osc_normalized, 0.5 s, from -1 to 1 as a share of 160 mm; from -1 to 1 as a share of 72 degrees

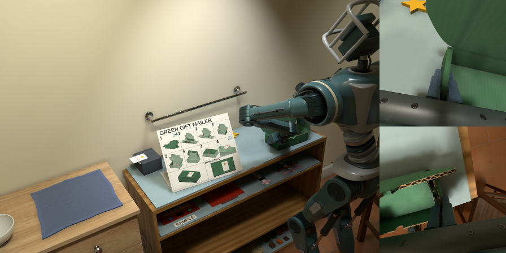R 416 -137 860, -2 -13 -99, -6 -99 13, 2. L 446 80 792, 72 -4 -69, -6 -100 0, 9. Base. Camera -778 1233 1765, 79 -42 -46, -50 -86 -7

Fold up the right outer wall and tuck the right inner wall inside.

[-0.008, -0.324, 0.145, 0.207, -0.011, -0.004, 0.70, 0.000, 0.000, 0.000, 0.000, 0.000, 0.000, 1.00, 0.000, 0.000, 0.000]
